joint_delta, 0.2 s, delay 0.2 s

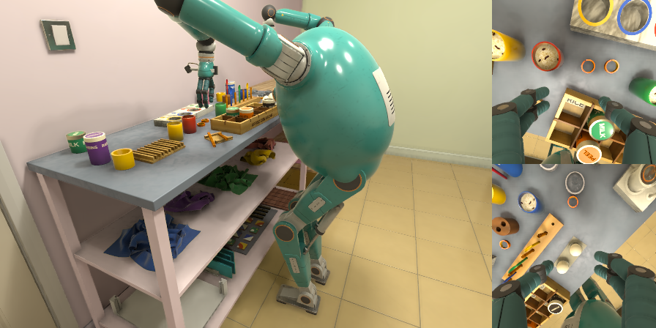R joints 142 108 -94 120 -65 101 0, 374 -364 1043, 0 -1 -100, -74 -67 1, 60, tips 0 -39 145, 12 38 146, -12 38 147. L joints 145 72 -108 127 -71 71 3, 406 155 950, 6 2 -100, 29 -96 0, 74, tips 0 46 145, 12 -45 146, -12 -45 147. Torso joints 400. Base. Camera -236 1030 1167, 44 -80 -41, -88 -47 -3

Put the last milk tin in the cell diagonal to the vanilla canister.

R499500499500499499500500t500500500i500500500m500501500 L472592473428441536417501t500500500i500500500m500499500 T501 B500500500
